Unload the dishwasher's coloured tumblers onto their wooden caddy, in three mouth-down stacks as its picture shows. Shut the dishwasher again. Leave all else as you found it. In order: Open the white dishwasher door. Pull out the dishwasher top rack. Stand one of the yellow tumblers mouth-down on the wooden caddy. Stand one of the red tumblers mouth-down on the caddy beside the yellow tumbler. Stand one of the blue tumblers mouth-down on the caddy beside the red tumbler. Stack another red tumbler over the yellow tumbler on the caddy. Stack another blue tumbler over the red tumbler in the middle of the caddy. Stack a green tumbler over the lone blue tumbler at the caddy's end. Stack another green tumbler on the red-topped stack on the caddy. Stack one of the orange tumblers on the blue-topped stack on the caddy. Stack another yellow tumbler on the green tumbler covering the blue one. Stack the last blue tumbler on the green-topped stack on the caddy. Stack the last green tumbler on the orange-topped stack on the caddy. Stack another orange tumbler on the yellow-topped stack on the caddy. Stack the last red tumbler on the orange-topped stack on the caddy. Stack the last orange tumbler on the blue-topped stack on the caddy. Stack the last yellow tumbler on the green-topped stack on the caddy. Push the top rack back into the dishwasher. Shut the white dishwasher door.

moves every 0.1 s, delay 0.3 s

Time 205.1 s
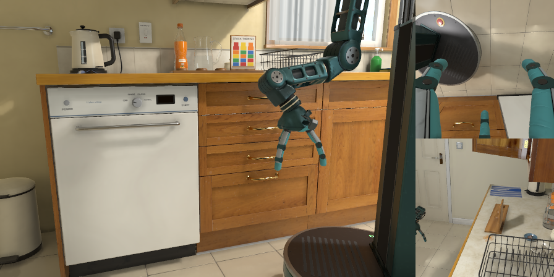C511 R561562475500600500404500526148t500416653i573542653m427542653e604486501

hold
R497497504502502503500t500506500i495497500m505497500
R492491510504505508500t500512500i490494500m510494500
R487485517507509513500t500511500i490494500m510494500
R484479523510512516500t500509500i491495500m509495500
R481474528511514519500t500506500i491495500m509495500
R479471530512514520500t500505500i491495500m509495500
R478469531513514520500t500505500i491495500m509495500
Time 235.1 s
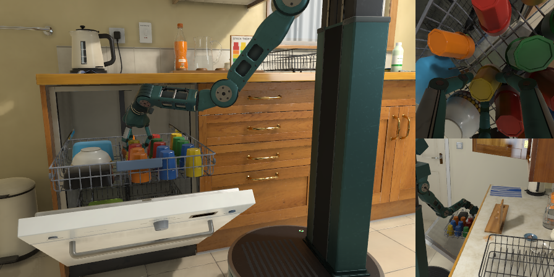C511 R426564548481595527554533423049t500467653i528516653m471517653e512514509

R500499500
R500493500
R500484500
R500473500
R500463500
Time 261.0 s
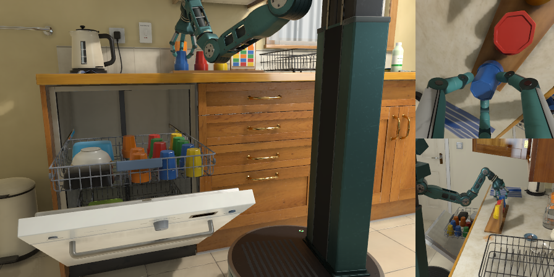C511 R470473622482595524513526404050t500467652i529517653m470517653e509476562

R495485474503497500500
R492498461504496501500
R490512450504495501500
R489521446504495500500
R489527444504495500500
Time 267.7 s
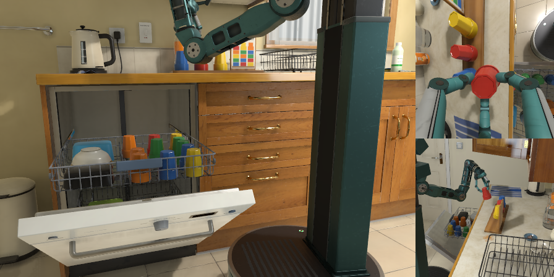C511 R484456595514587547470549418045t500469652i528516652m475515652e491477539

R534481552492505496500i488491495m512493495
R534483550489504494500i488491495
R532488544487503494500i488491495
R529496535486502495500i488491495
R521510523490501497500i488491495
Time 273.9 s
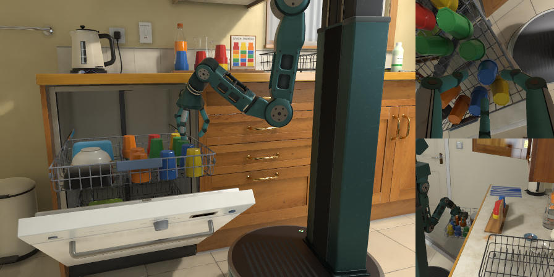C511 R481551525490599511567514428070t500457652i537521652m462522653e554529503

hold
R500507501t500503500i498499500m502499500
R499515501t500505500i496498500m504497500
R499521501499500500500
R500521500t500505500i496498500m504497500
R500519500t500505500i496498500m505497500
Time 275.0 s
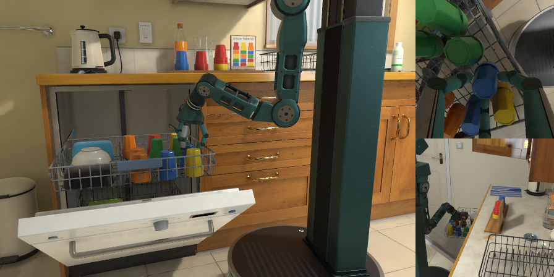C511 R480563525490599510568514428053t500466652i531518652m470518653e560529502

Rt500501500i499500500m501499500
Rt500504498i494497498m506496497
Rt500509497i489494496m512493495
R500499500t500512495i486492494m515491493
R500492500t500511496m514492495
R500483500
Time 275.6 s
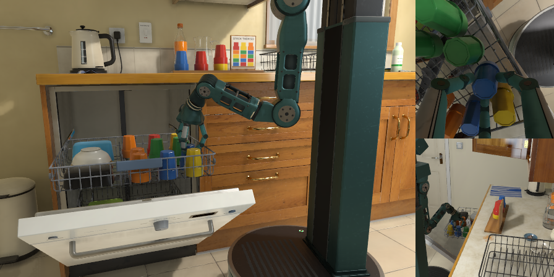C511 R480563525490599510568514428045t500470652i528516652m473515652e560529502

R499472500
R499462501
R498450502501501500500
R496443505502502501500
R491440511504506503500
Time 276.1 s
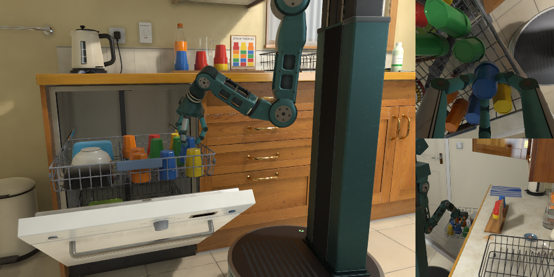C511 R480554525490599510568514428044t500471652i527516652m474515652e558529502

R486442519506510505500
R481443524508513506500
R479445526509515507500
R480445526509516508500
R481445526509516508500
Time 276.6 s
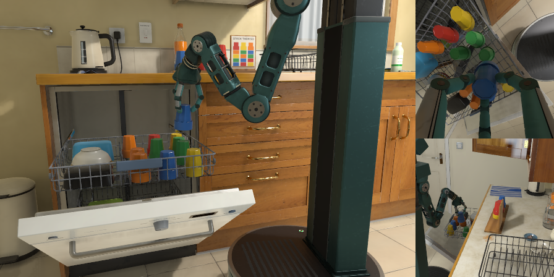C511 R476524532486597518559523422044t500471652i527516652m474515652e537526504

R484444525508516508500
R486443525507516508500
R489443527506516507500
R492445531505515506500
R494451538503513505500
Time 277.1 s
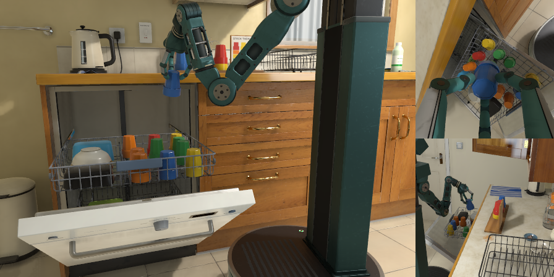C511 R466494546481591537530542414044t500471652i527516652m474515652e510512507

R497457546501511504500
R501464553500509503500
R505468557499507502500
R508471557499505501500
R512471556499504501500
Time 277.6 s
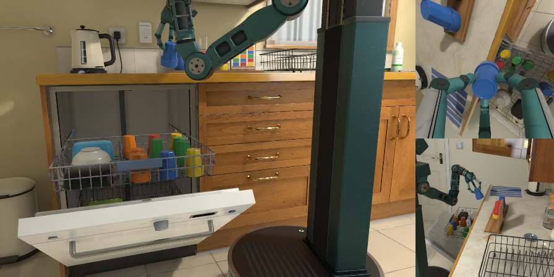C511 R463468566483587547505548412044t500471652i527516652m474515652e492492517

R516471556499503501500
R518472555498502501500
R521474556496501499500
R524477556494501497500
R527480555490501494500
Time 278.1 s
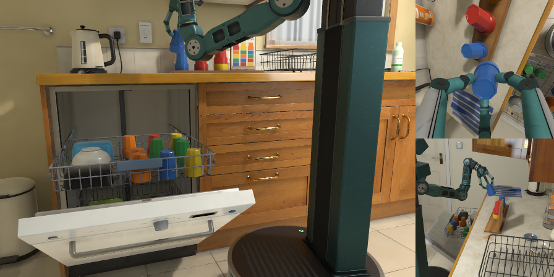C511 R470453597486588545496545411044t500471652i527516652m474515652e492475542

R528484552487501493500
R528490541485501493500
R526498527485501494500
R520511514489501496500
R512521505494501498500
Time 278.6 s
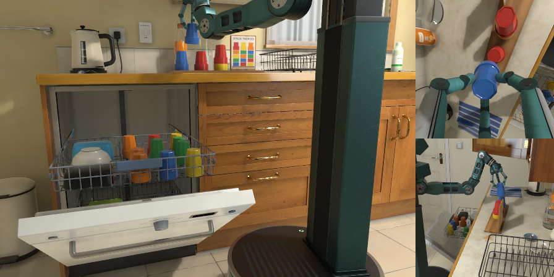C511 R484442624495596528497528404044t500471652i527516652m474515652e505453566

R504517500
R501506500499500500500
R500500499
hold
hold
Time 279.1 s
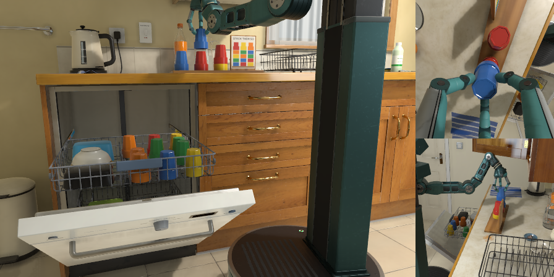C511 R492448629500599514497514401044t500471652i527516652m474515652e513448573

hold
R500509499
R501518498
R501525499
R500525500
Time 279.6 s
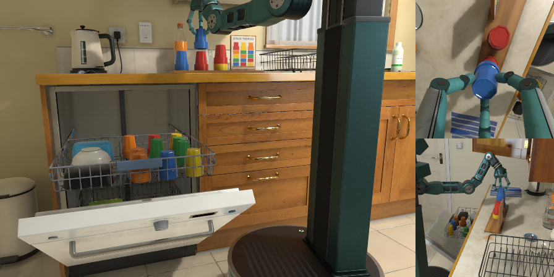C511 R492448629500599514497514401044t500471652i527516652m474515652e513448573

R500524500
R500522500
R500517500
R500511499
R500505499
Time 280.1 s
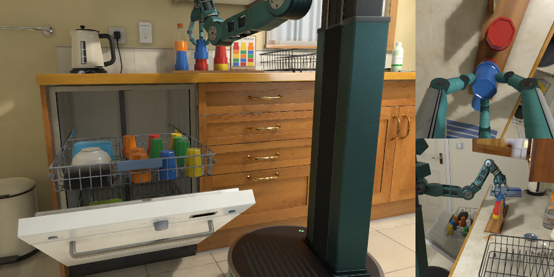C511 R492461629500599514497514401044t500471652i527516652m474515652e513459572

hold
R501500500
hold
Rt500508497i490494496m510494496
R500499500t500503499i497498499m504498499
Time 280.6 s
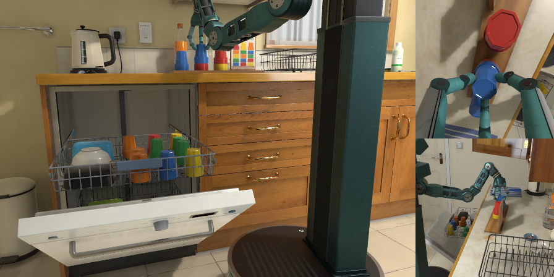C511 R492465629500599514497514401044t500471652i527516652m474515652e514463571

Rt500499500i501500500m499500500
R500498500t500499500i501501500m499501500
R500496500t500498500i501501500m498501500
R500488499t500498500i502501500m498501500
R499479499t500494500i505503500m495503500
R495473497504500500500t500489500i509505500m491505500
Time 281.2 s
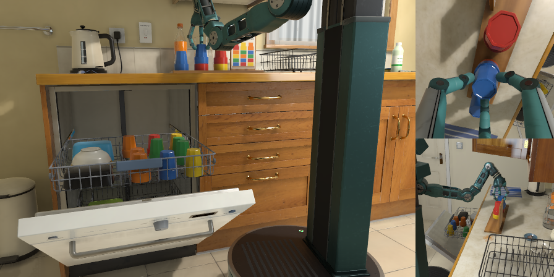C511 R493465629500599513497513401047t500469652i528516652m472516653e514463571

R490474494508500500500i507504500
R484487483511501501500
R480503471513502502500
R480518458514502504500
R484527449513501505500
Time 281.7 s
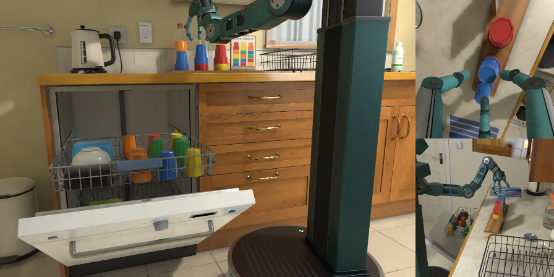C511 R490454627500598521497521402067t500458652i536521652m464521653e511457570

R490534445510500505500
R495537444507500505500
R498537445505500505500
R499537444504500505500
R501537444502499504500
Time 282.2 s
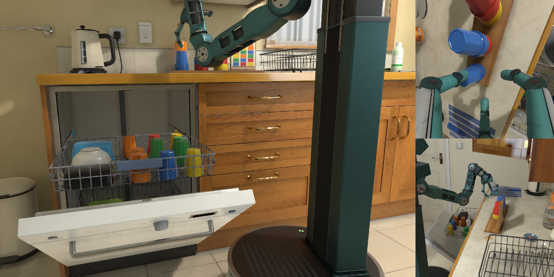C511 R481465604493590543493542410069t500457652i537521652m463521653e501480552

R502537445500499504500
R501540448499499505500
R500543451497499505500
R499549458495499504500
R497555465493499504500
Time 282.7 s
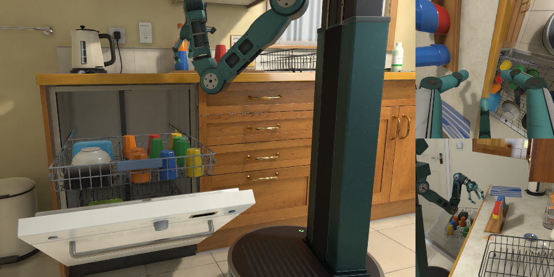C511 R480485575484586548489547412069t500457652i537521652m463521653e505504526

R495558472491498504500
R495559475490498504500
R495561476490498504500
R495561477490498504500
R495560480491499504500
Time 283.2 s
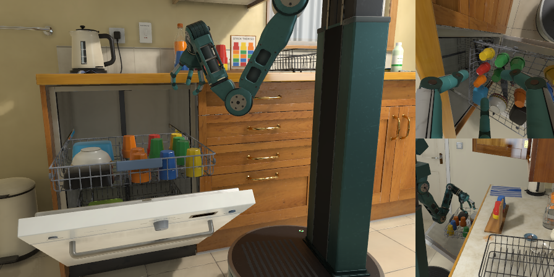C511 R478512555475589538488536408069t500457652i537521652m463522653e524521510

R496558484492499503500
R498550489495499502500
R499538495
R500522498
hold
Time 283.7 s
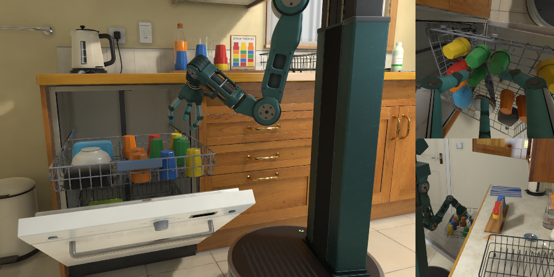C511 R475544544469592524488521403069t500457652i537521652m463522653e546528505

R500500500
hold
R500501500t500502500i498499500m503499500
R500507500499500500500t500505500i496498500m504497500
R500513499
R499519499t500505500i496498500m505497500
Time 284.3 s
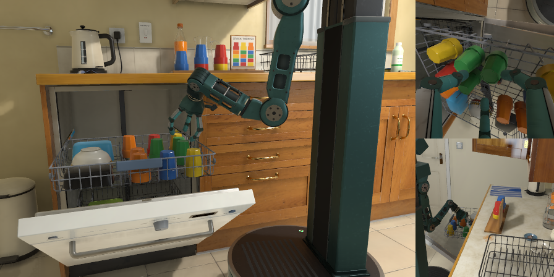C511 R475552543468592523488520403069t500457652i537521652m463522653e551529504

R500521499t500505500i496498500m505497500
R500518500t500505500i496498500m505497500
R500513500t500505500i496498500m505497500
R500508500t500505500i496498500m505497500
Rt500505500i496498500m505497500
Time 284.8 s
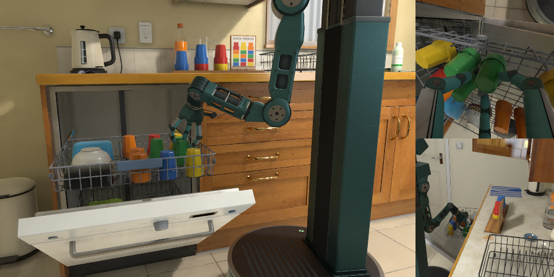C511 R475561543468592522488519403055t500464652i532518652m469518653e554529503

Rt500501500i498499500m503498499
Rt500505498i493496498m508495497
Rt500510496i488493495m513492494
Rt500511496i486492495m515492494
R500500500
R500499500
R500493500i488493496
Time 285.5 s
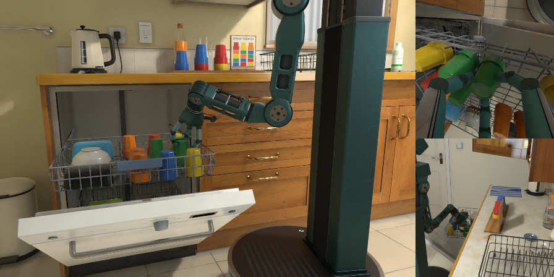C511 R475563543468592522488519403046t500469652i528516652m473515652e555529503

R500484500
R499473500
R499463501
R499451501
R498443502
R494439504502498501500
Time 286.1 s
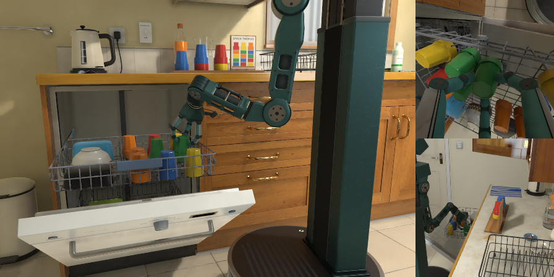C511 R475557543468592522488519403045t500469652i526515652m474515652e553529503

R490439506504497501500
R488440508506496501500
R486440509507496502500
R485440510508496502500i490494496m513491494
R485440511509495502500m513491494
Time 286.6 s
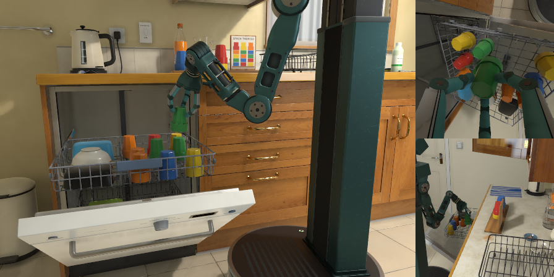C511 R473528545466591524490522403045t500469652i526515652m474515652e536526506

R485441511509495502500m513491494
R486441513509496503500m512491495
R488442516508496502500i491494497m512491495
R489445521507496501500i491494497m512491495
R488453533505495501500i491494497m512490495
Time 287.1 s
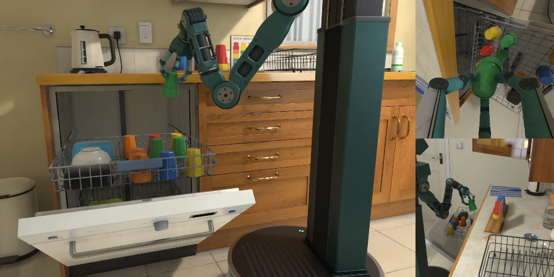C511 R465495550461586534498536407044t500469652i526515651m474515652e512513510

R488462544502495500500i490494497m512490495
R490470553500495499500m512490495
R493473557498495499500m512490494
R496475558496494499500i491494496m512490495
R500474558495493498500i491494496m512490495
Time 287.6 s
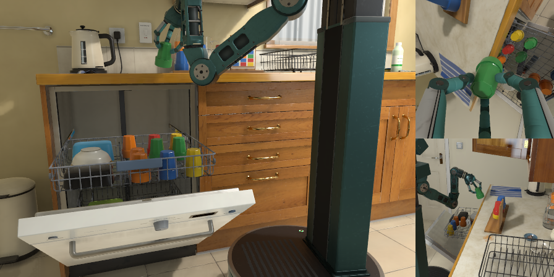C511 R459469565457582539505545411044t500469652i526515652m474515652e495495523

R505472557494492498500i491493496m512490495
R511470555493492498500t500511496i491494496m512490494
R517470554491492497500i491493497m511489495
R521473551490492497500i491493497m511489495
R521482546491493497500i491493497m511489495
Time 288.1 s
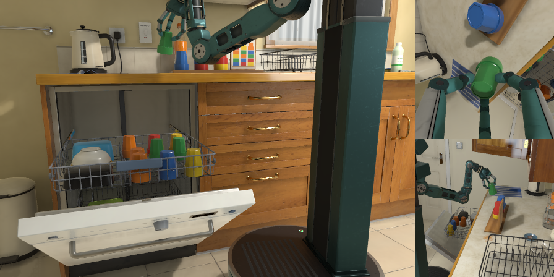C511 R458454595457586528517538409044t500469652i526515652m474515652e499475552

R518493538493494497500i491493496m511489494
R512508525495496498500i491493496m511489494
R505519514498498499500i491493496m511489494
R501516506i491493496m511489495
R500506501i491493496m511489495
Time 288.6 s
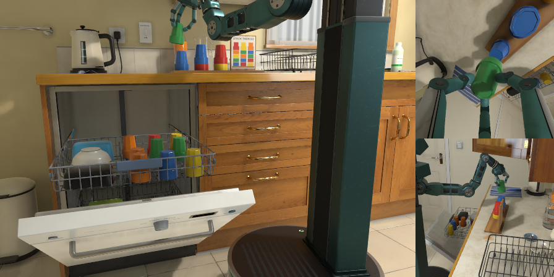C511 R469443620461592508532522408044t500469652i526515652m474515652e514452573

Ri491494496m511489495
Ri491494496m511489495
Ri492494497m511489495
R499499499500500496500i492494497m511489495
R499500497500500491500i492494497m511489495
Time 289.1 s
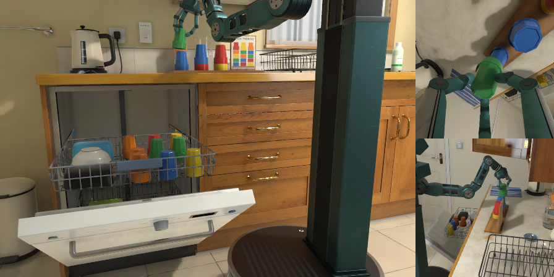C511 R470449624461592505534520408044t500469652i526515652m474515652e517455575

R499504496501500490500i492494497m511489495
R499510497501500492500i492494497m511488495
R499519499i492494497m511488495
R500526500i492494497m511488495
R500528500i492494497m511488495
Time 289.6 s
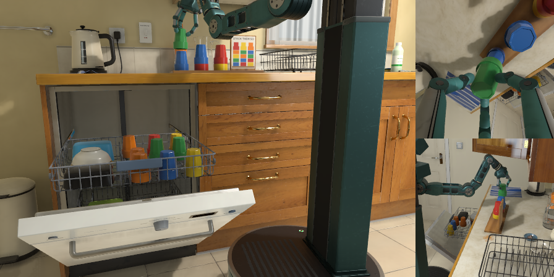C511 R470449623469595505535517408044t500469652i526515651m474515652e514452573

R500526500i492494497m511488495
R500521499i492494497m511488495
R500514499i492494497m511488495
R500507500i492494497m511488495
Ri492494497m511488495
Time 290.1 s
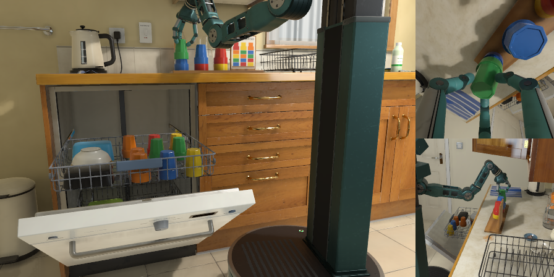C511 R470462623474596506536515408044t500469652i526515651m474515652e514462571

Ri493494497m511488495
Ri493494497m511488495
Rt500509497i494495498m508491496
R500499500t500503499i498498499m503497499
Rt500499500i501500500m499500500
R500498500t500499500i501501500
R500496500t500498500i502501500m499501500
R500489500t500498500i502501500m498501500
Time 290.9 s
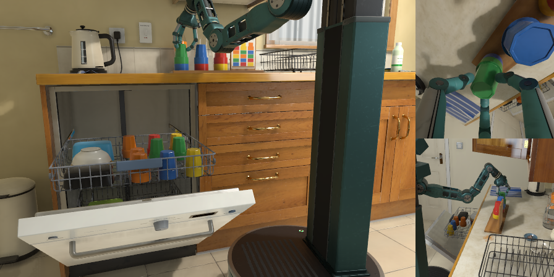C511 R470465623474596506536515408046t500468652i527516652m473515652e514466570

R501480499t500494500i505503500m494503500
R501474494501500500500t500491500i508505500m491505500
R500474487503499501500
R496485477506499502500t500495500m495503500
R492501467508499504500
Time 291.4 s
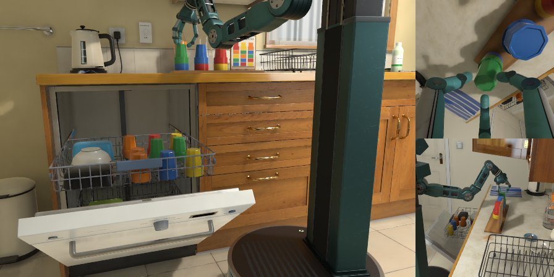C511 R470459622474596506536516408055t500463652i531518652m469518652e514462571

R489518458510499505500i501501500
R489528452511499505500
R492535449509499504500
R497538448507500504500
R501537448505500503500
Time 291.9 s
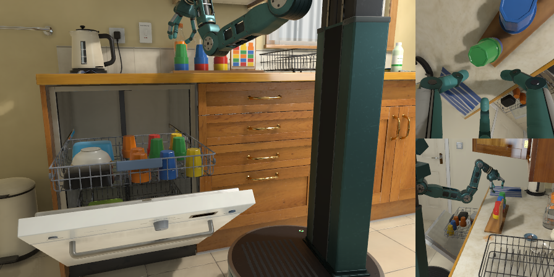C511 R466459607467593519536531412069t500457652i537521652m463521652e508469564

R504537448504500501500
R505536447502499500500
R507536447501499499500
R508538451501499496500
R509541457501498494500
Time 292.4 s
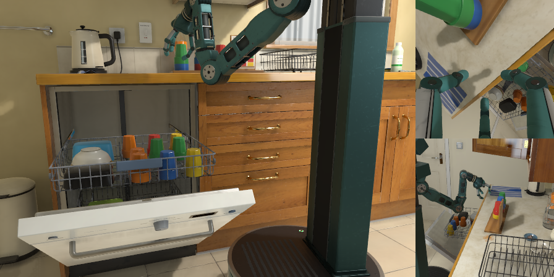C511 R465477580462588530534543417069t500457652i537521652m463521652e506496541

R507548468502497491500
R505555480502497488500
R502560491502497487500
R500562498501497487500
R499563503501497487500
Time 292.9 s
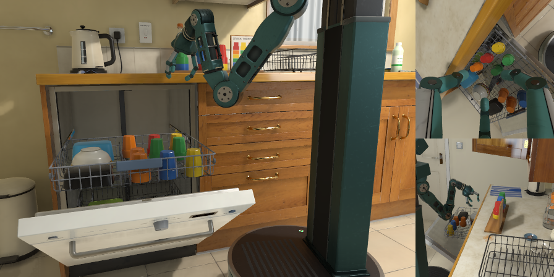C511 R469500558470590532541542419069t500457652i537521652m463521652e516515519

R499562506501497488500
R499560507500498489500
R498557507500499491500
R498548505500499495500
R500537503
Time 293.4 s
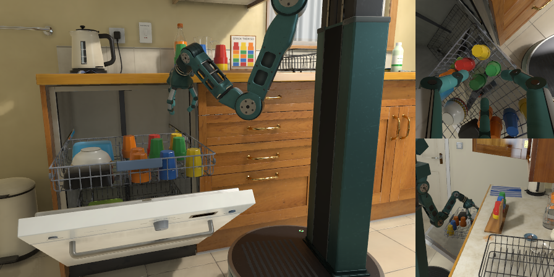C511 R470533558490594532554532422069t500457652i537521652m463521652e533524511

R500520501
R500507500
hold
hold
R500507501500500499500t500502500i498499500m502499500
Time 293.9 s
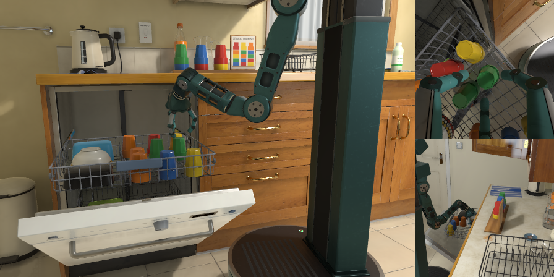C511 R469552560496595532557528423069t500457652i537521652m463521652e540527509

R500515502t500505500i497498500m504498500
R500520502501500499500
R500521501t500505500i496498500m504498500
R500519500t500504500m504498500
R500514500t500505500i497498500m504498500
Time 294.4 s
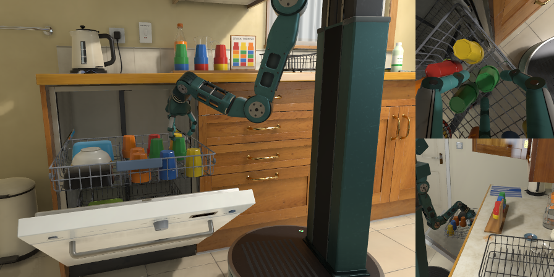C511 R469557561497595532557528423064t500460652i535520652m465520652e540527509

R500507500t500504500i497498500m504498500
Rt500504500i497498500m504498500
Rt500504500m504498500
Rt500499500i497498501m499500500
Rt500499500i497498501
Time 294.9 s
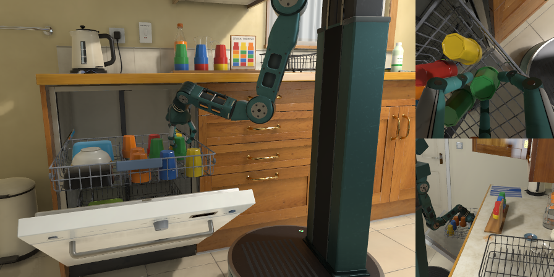C511 R469564561498595533557528423054t500466652i531518652m470518652e542527508

Ri497498501
Ri496497500
R500499500t500501500i499499500m501500500
R500493500t500505499i494497498m506496499
R499484500t500510497i489494495m512493496
